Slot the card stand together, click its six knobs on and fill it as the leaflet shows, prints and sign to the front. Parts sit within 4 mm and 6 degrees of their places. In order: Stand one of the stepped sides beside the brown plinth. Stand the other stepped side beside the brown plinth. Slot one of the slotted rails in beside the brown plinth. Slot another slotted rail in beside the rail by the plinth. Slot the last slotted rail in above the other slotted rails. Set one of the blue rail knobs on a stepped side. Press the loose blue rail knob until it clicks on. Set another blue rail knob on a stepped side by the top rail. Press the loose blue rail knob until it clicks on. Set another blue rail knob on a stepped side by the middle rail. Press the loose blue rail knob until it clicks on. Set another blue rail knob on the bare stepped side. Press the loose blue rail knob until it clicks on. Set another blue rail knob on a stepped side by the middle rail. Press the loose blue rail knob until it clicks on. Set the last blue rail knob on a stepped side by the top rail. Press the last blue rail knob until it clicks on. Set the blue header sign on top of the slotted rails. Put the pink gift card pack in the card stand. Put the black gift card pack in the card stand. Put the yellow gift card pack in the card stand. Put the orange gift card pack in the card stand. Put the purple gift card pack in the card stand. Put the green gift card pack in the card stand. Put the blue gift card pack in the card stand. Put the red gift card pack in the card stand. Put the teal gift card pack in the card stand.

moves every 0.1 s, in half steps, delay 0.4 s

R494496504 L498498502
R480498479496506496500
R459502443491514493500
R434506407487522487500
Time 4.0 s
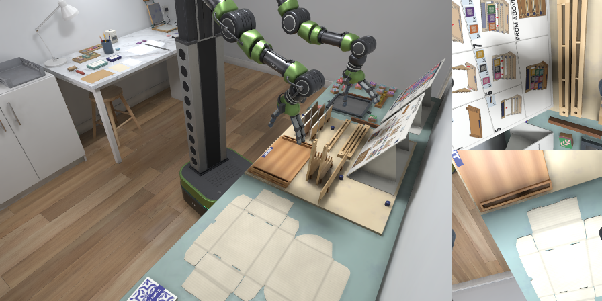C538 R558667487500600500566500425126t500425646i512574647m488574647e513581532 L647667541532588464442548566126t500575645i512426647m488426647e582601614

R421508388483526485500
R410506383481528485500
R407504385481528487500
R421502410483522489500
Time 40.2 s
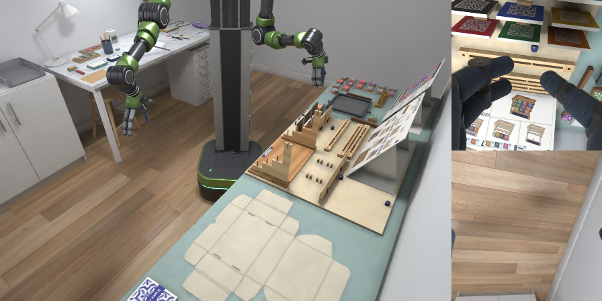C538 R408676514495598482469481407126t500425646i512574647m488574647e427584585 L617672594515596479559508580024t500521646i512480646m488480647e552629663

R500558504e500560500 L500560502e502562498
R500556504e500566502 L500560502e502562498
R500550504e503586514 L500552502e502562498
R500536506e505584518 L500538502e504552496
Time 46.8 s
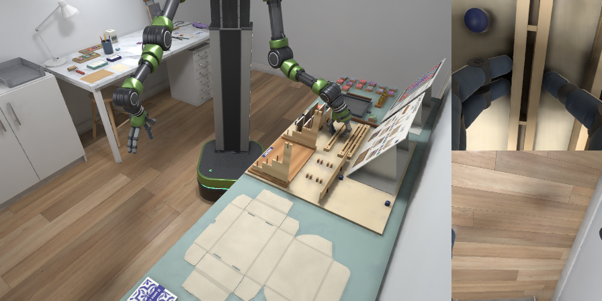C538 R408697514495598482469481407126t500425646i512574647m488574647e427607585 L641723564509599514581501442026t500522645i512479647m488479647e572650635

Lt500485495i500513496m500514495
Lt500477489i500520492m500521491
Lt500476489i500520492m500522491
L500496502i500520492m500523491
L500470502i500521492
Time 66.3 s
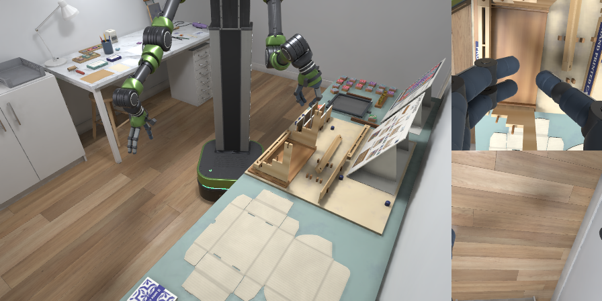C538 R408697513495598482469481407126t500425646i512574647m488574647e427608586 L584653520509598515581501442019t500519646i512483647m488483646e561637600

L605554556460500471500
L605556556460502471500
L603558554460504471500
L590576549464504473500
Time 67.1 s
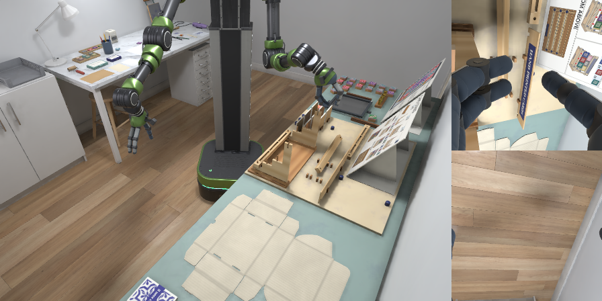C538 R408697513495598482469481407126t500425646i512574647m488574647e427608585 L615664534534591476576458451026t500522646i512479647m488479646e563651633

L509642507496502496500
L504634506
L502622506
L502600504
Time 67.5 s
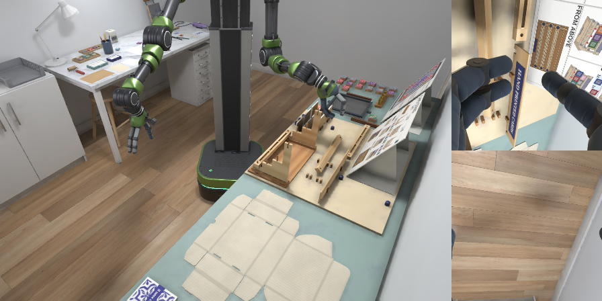C538 R408697514495598482469481407126t500425646i512574647m488574647e427607585 L623682538542584466571446455026t500522646i512479647m488479646e561653646

L500578504
L500550502498500500500
hold
hold
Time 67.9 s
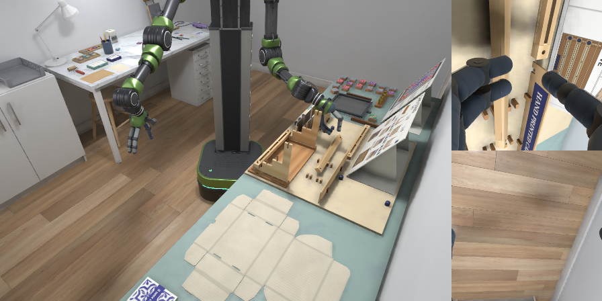C538 R408697513495598482469481407126t500425646i512574647m488574647e427607585 L624703539543583465571445455026t500522646i512479647m488479646e560653648

hold
hold
hold
hold
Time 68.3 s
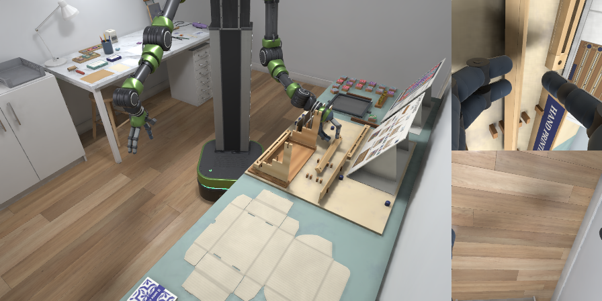C538 R408697513495598482469481407126t500425646i512574647m488574647e427607585 L624712539543583464570445456026t500522646i512479647m488479646e561653646

hold
L502498504
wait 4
L498518500500500498500
L498536500
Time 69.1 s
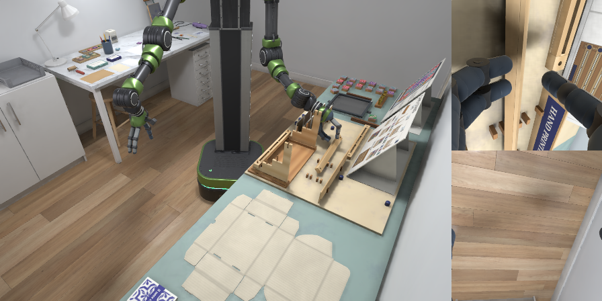C538 R408697513495598482469481407126t500425646i512574647m488574647e427607585 L625712539542583464570445456026t500522646i512479647m488479646e561653646

L502546498
L506544496500500498500
L509534493
L512526495
L510516495
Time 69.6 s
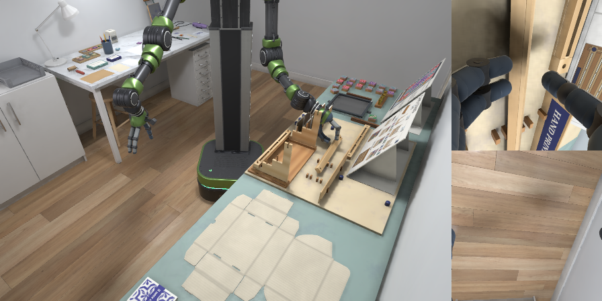C538 R408697513495598482469481407126t500425646i512574647m488574647e427607585 L625715539543583464570444456026t500522646i512479647m488479646e561653645

L508510497
hold
hold
hold
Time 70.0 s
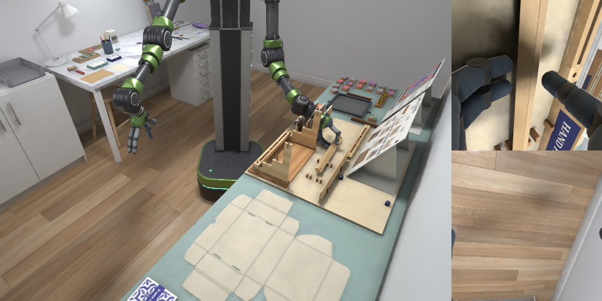C538 R408697513495598482469481407126t500425646i512574647m488574647e427607585 L626721538544582464570444456026t500522646i512479647m488479646e562652642

hold
Lt500495500i500504500m500504500
Lt500494500i500505500
Lt500494500i500505500m500504500
Lt500494500i500505500m500505500
Lt500499499i500505500
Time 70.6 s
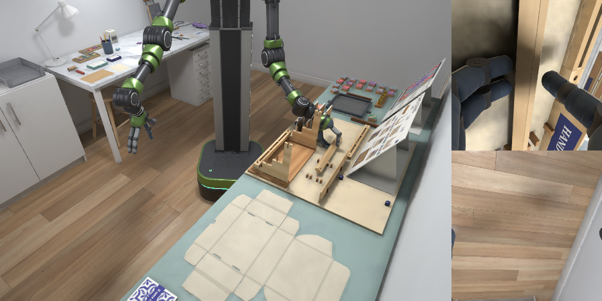C538 R408697513495598482469481407126t500425646i512574647m488574647e427607585 L627722537544582464570444456026t500522646i512479647m488479646e563652640

Lt500500499i500501500m500505500
Lt500491497i500505498m500504498
Lt500483493i500510496m500509496
L502494502t500478490i500514494m500513494
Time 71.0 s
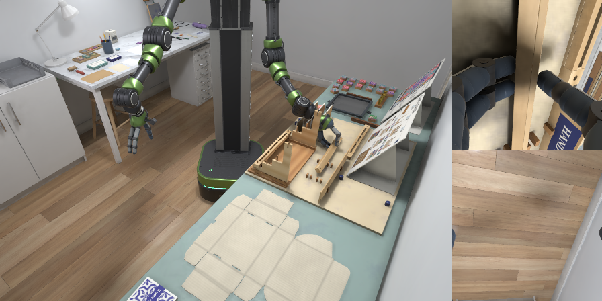C538 R408697513495598482469481407126t500425646i512574647m488574647e427607585 L627722537544582464570444456016t500517646i512484647m488484646e563652640

L504474506502500506500t500480491
L507454511507500511500i500515494
L514450521514500523500m500514494
L518460529521500532500t500482492
L525474534525500538500
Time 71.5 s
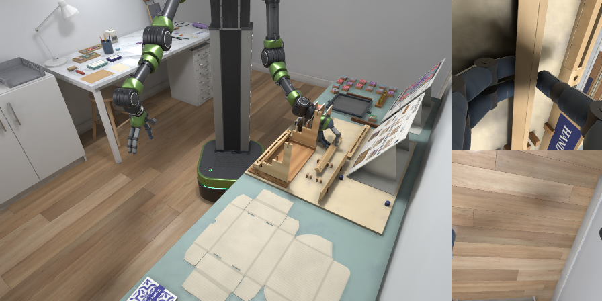C538 R408697513495598482469481407126t500425646i512574647m488574647e427607585 L627722537544582464570444456013t500515645i512485647m488485646e563652641

L525484534527500542500
L525490534530502544500
L523494536530502546500
L523496536530502546500
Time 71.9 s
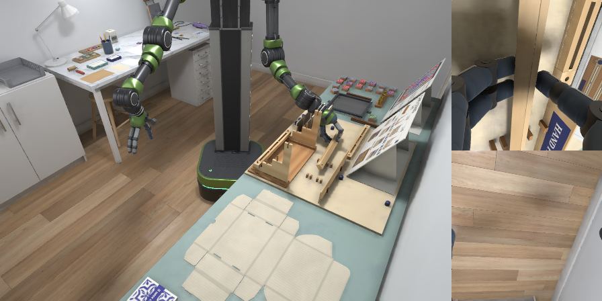C538 R408697513495598482469481407126t500425646i512574647m488574647e427607585 L628716540536588470575454453012t500515645i512485646m488485646e563652643

L523498538530502546500
L525498538530502546500
L527498538528502544500
L527498538530502544500
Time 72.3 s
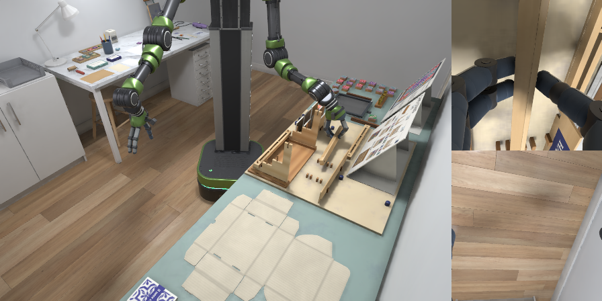C538 R408697513495598482469481407126t500425646i512574647m488574647e427607585 L632714546515598484583479448012t500515645i512485646m488485646e567652638

L527500538530502544500
L527504538530502544500
L525510538530500544500
L523518534525500538500
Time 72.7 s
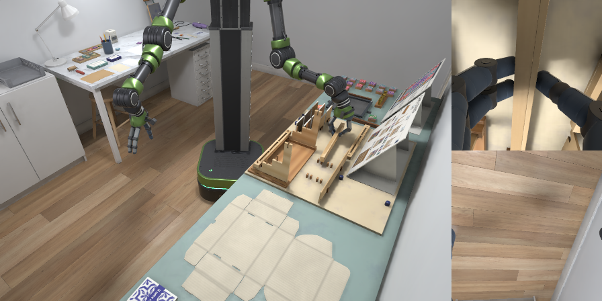C538 R408697513495598482469481407126t500425646i512574647m488574647e427607585 L635715552490600500584509446012t500515645i512485646m488485646e575649631

L518526529521500532500
L512522521514500521500
hold
hold
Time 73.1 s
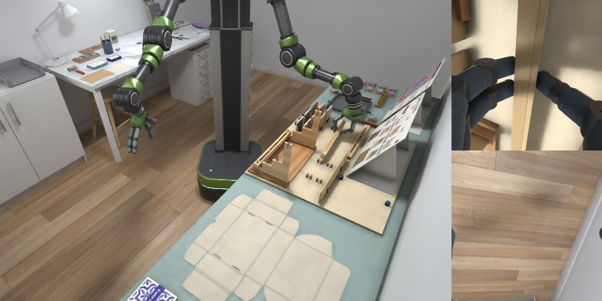C538 R408697513495598482469481407126t500425646i512574647m488574647e427607585 L639716558467593516578536449012t500515645i512485646m488485646e587643622

hold
hold
hold
hold
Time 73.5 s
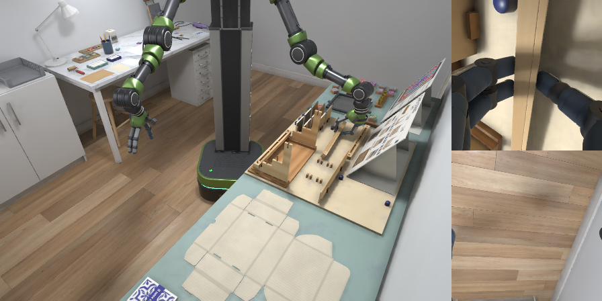C538 R408697513495598482469481407126t500425646i512574647m488574647e427608585 L641719562454585525572552454012t500515645i512485646m488485646e596637615

hold
hold
L496496502
hold
hold
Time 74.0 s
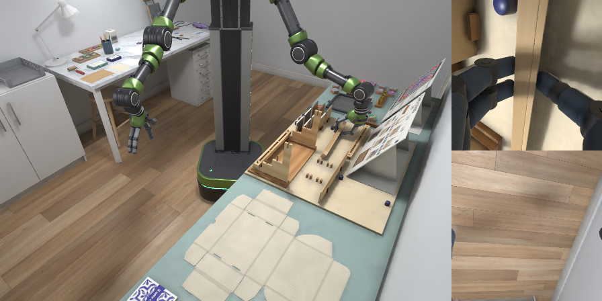C538 R408697513495598482469481407126t500425646i512574647m488574647e427608585 L641720562454585525572552454012t500515645i512485646m488485646e596636615

hold
Lt500483493m500515494
hold
hold
L498506502498500502500
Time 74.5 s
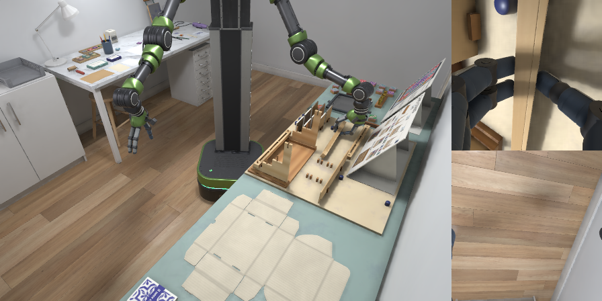C538 R408697513495598482469481407126t500425646i512574647m488574647e427608585 L641719562454585525572552454012t500515645i512485646m488485646e596637615

L498514502496500502500
L498516502
L498512502
L500506502
hold
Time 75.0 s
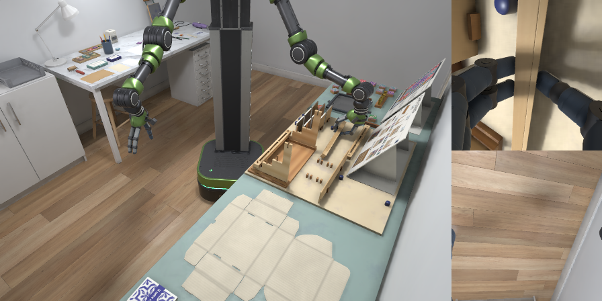C538 R408697513495598482469481407126t500425646i512574647m488574647e427608585 L641720562454585525572552454012t500515645i512485646m488485646e596637615

hold
hold
Lt500487495i500512495m500511495
Lt500496499i500504499m500504499
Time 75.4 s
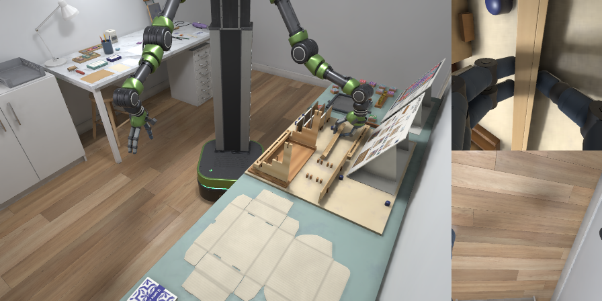C538 R408697513495598482469481407126t500425646i512574647m488574647e427608585 L641722562453585524571553453012t500515645i512485646m488485646e597636614

L498498500t500501500i500499500m500499500
Lt500502500i500498500m500498500
Lt500503500i500497500m500497500
Li500497500m500497500
Lt500503500
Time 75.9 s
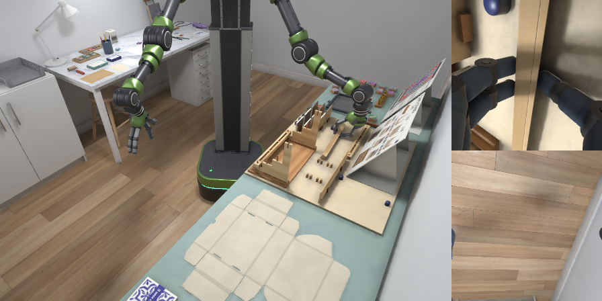C538 R408697513495598482469481407126t500425646i512574647m488574647e427608585 L641722562453585524571552453014t500516646i512485647m488485646e597636614

hold
Lt500503500
Lt500503500
L500498502
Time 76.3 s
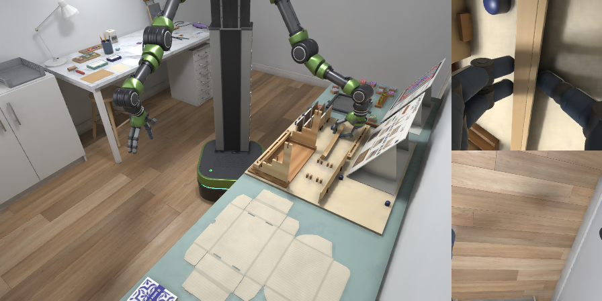C538 R408697513495598482469481407126t500425646i512574647m488574647e427608585 L641722562453585524571552453019t500518645i512482647m488482647e597636614

L504498500
L508496497
L511494493498500496500
L515492491493500491500t500502501
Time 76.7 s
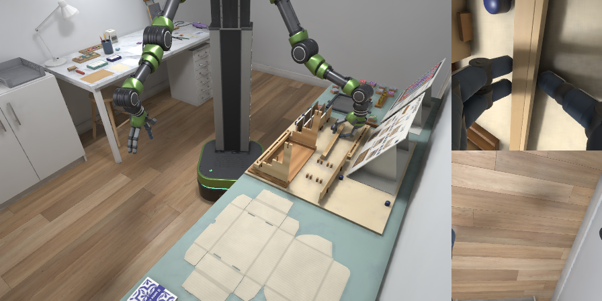C538 R408697513495598482469481407126t500425646i512574647m488574647e427607585 L641722562453585524571552453021t500519645i512481647m488481647e597636614

L517490491488500481500
L513486489484500475500t500499500
L498470480481500467500t500499500i500499500
L482456471479500464500
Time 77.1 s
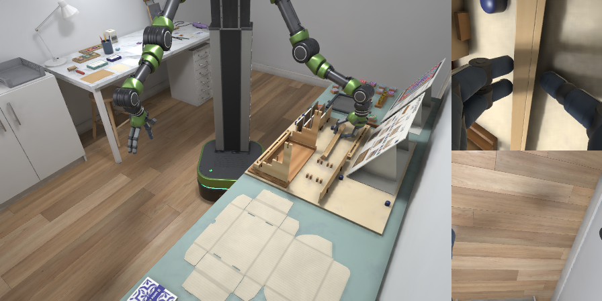C538 R408697513495598482469481407126t500425646i512574647m488574647e427607585 L643722561454585524571552453023t500521645i512481647m488481647e598635613

L465456463479500460500
L455466459479500458500
L449478458478500456500m500499500
L449484458478500456500
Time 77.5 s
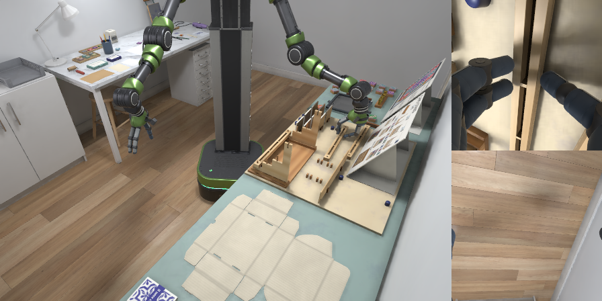C538 R408697513495598482469481407126t500425646i512574647m488574647e427608585 L645720558466593516578537449023t500521645i512480647m488481647e593639618

L461490469485500467500
L479492484490500481500
L492496495
hold
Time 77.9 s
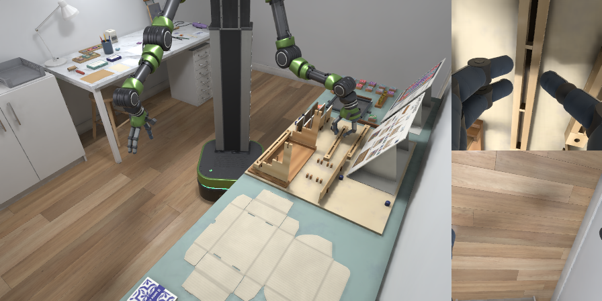C538 R408697513495598482469481407126t500425646i512574647m488574647e427607585 L639715551489599505583513446023t500521645i512480647m488480647e580646625

hold
hold
L498508500t500505500i500496500m500496500
L498516500t500507500i500494500m500494500
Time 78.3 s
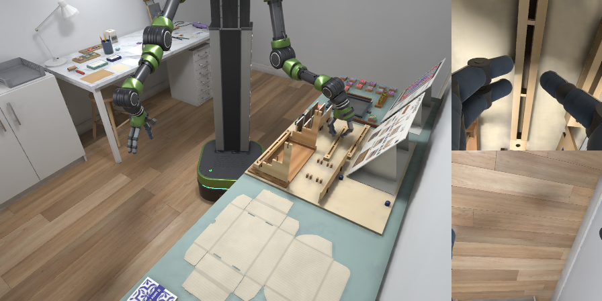C538 R408697513495598482469481407126t500425646i512574647m488574647e427607585 L635714548500600500584500446024t500521645i512480647m488480647e574649630

L500528500t500506500
L500534500
L500538502
L500538502
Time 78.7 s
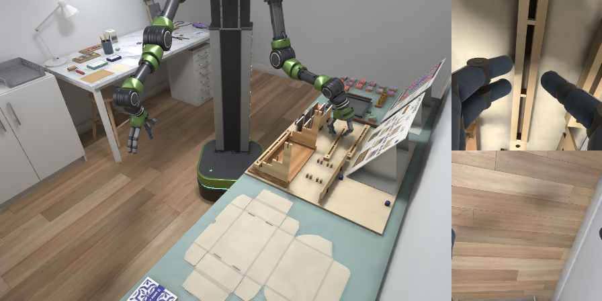C538 R408697513495598482469481407126t500425646i512574647m488574647e427607585 L635714548500600500584500446027t500523645i512478647m488478647e574649630

L498532502
L500524502
L500514502
hold
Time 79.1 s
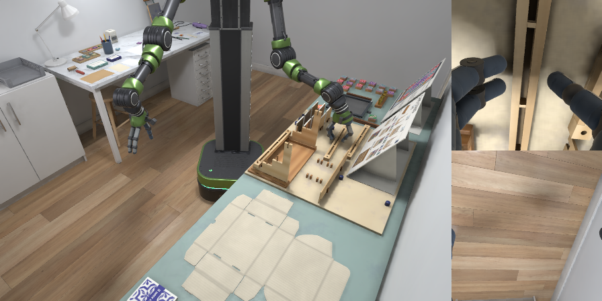C538 R408697513495598482469481407126t500425646i512574647m488574647e427607585 L635720547500600500584500446036t500527645i512474647m488474647e574649629

hold
hold
hold
Lt500495500i500506500m500505500
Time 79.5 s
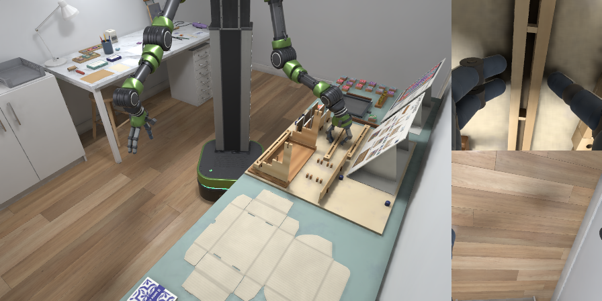C538 R408697513495598482469481407126t500425646i512574647m488574647e427607585 L635724547500600500584500446036t500527645i512474647m488474647e575648628

hold
Lt500495500m500505500
Lt500495500i500506500m500505500
Lt500495500i500506500m500505500
Lt500495500m500505500
Lt500495498i500505498m500504498
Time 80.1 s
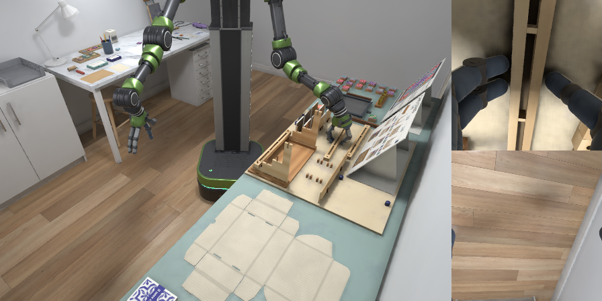C538 R408697513495598482469481407126t500425646i512574647m488574647e427607585 L635724547500600500584500446030t500524645i512478647m488477647e575648628

Lt500485494i500512495m500511496
Lt500476488i500519491m500518492
Lt500475487i500521491m500520492
L498482502i500522491m500521492
L498452502t500477489
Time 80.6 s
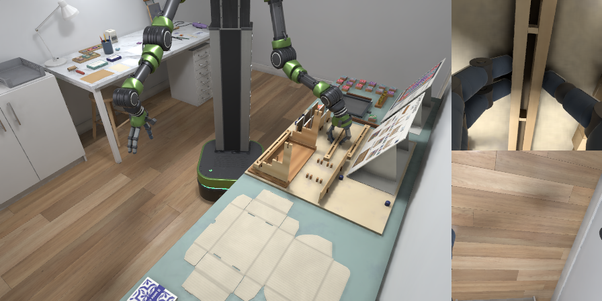C538 R408697513495598482469481407126t500425646i512574647m488574647e427607585 L635724547500600500584500446023t500520646i512481648m488481647e575648628

L496414500
L496382498500502500500
L492360497
L488350497
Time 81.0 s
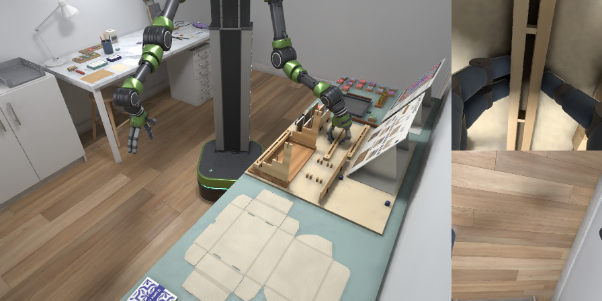C538 R408697513495598482469481407126t500425646i512574647m488574647e427607585 L635724547500600500584500446020t500518644i512481647m488481646e575648628

L482346495
L473346494502500502500
L465348489
L455352484
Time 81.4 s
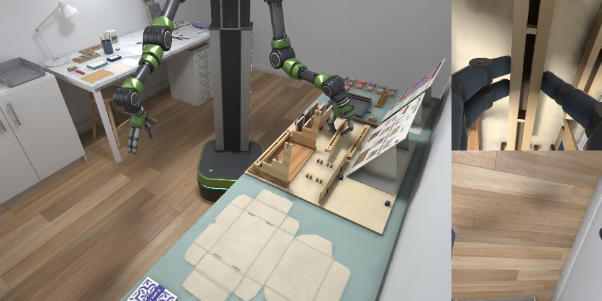C538 R408697513495598482469481407126t500425646i512574647m488574647e427608585 L635708547500600499584500446020t500518644i512481647m488481646e573649630

L438362477502502502500
L417378468
L397402460502502504500
L378426454
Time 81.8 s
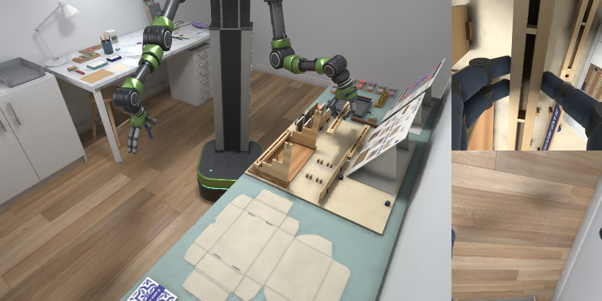C538 R408697513495598482469481407126t500425646i512574647m488574647e427607585 L631685546500600500584500445020t500518644i512481647m488481646e573649628

L367448448502502504500
L361462447
L359470445502504504500
L357472445
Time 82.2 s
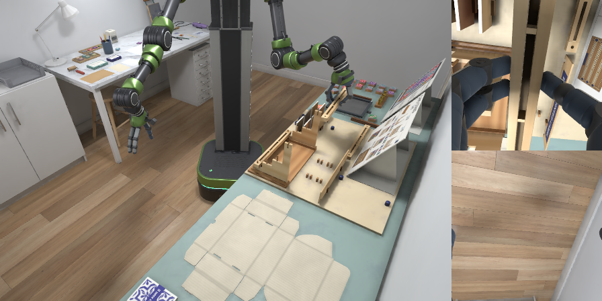C538 R408697513495598482469481407126t500425646i512574647m488574647e427607585 L620665541500600501583501445020t500518644i512481647m488481646e573647622

L359484445
L361502447500502504500
L372536452
L390572459500502504500
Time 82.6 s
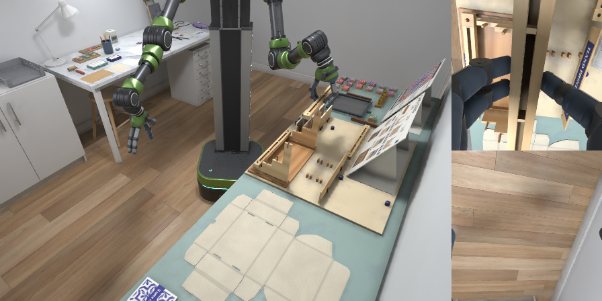C538 R408697513495598482469481407126t500425646i512574647m488574647e427608585 L599658533498600502583502444020t500518644i512481647m488481646e568645615

L415606469
L440628479500502502500
L461638487
L475636494t500478490m500522491
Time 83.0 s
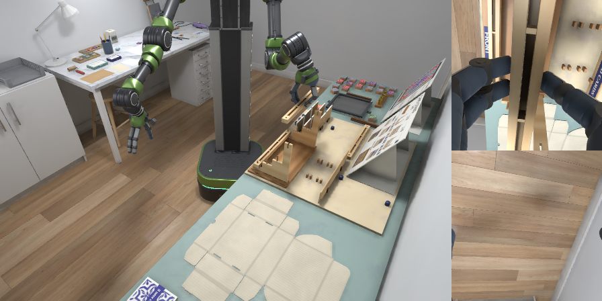C538 R408697513495598482469481407126t500425646i512574647m488574647e427608585 L577658524497600502582504443020t500518644i512481647m488481646e561642609

L488622497
L494600500
L498572502
hold
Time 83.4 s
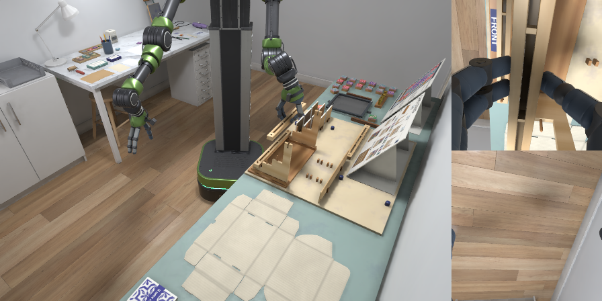C538 R408697513495598482469481407126t500425646i512574647m488574647e427608586 L566676519496600503581505442020t500518644i512481647m488481646e557643611

hold
hold
hold
hold
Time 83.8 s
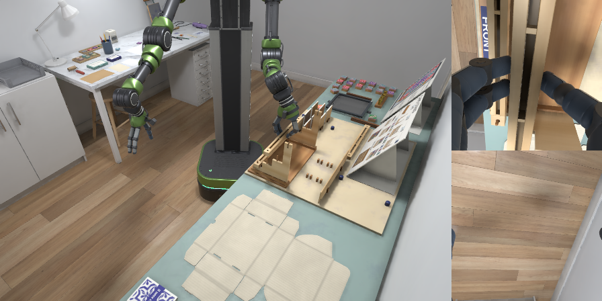C538 R408697513495598482469481407126t500425646i512574647m488574647e427608586 L564693518496600503581505442020t500518644i512481647m488481646e557644613

hold
hold
hold
L502498502
hold
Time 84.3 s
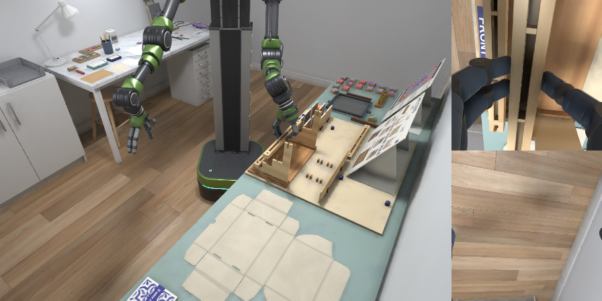C538 R408697513495598482469481407126t500425646i512574647m488574647e427608585 L564696519496600503581505442020t500518644i512481647m488481646e557645614

hold
L502506502500500502500
L502514502
L502516502
L502514502500500502500
L500510502
L500508502
L500506502
L500506502
